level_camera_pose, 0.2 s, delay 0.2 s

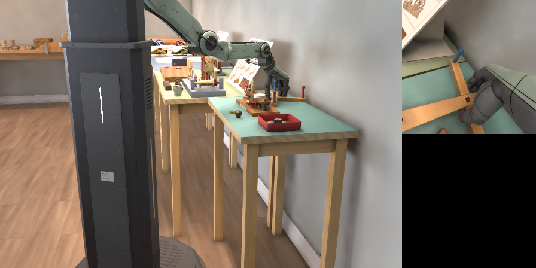R 359 397 1930, -1 100 0, 83 0 55, 59, tips 19 17 149, 31 95 150, 8 96 150, -13 49 80. Base. Camera 1216, 0 29 96, 100 1 0
R590599732499600500583500555059t500500500i500500500m500500500r500500500 B500500500

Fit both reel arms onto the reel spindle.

R590599733499600500583500555046t501513499i500493499m500493499r500500499
